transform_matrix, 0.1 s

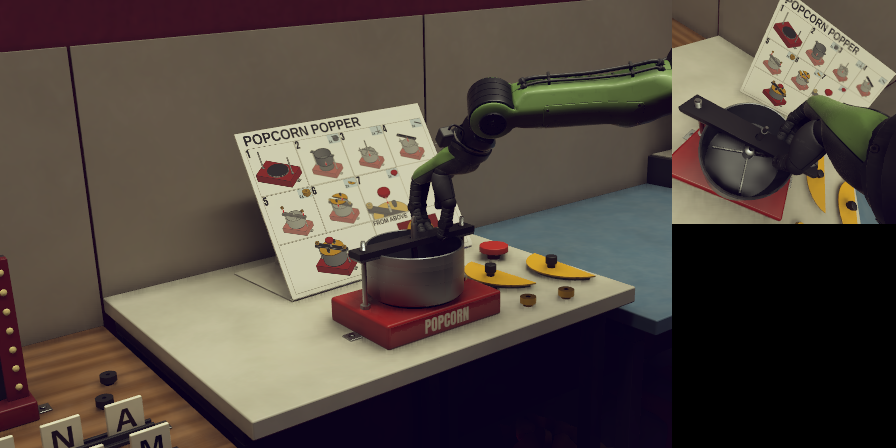R 556 -504 135, 6 5 -100, 42 -91 -2, 24, tips 14 24 124, 23 63 125, 6 63 124, -10 43 56. Base. Camera 847 756 528, -11 -95 -28, -99 13 -5
matrix: 0.905 0.421 0.064 0.556 0.418 -0.907 0.054 -0.504 0.081 -0.022 -0.996 0.135; gripper: 0.024; thumb: 0.014 0.024 0.124; index: 0.023 0.063 0.125; middle: 0.006 0.063 0.124; ring: -0.010 0.043 0.056
base: 0.000 0.000 0.000

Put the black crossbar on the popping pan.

matrix: 0.906 0.419 0.062 0.556 0.415 -0.908 0.058 -0.507 0.081 -0.027 -0.996 0.133; gripper: 0.009; thumb: 0.020 0.059 0.111; index: 0.020 0.044 0.118; middle: 0.006 0.049 0.119
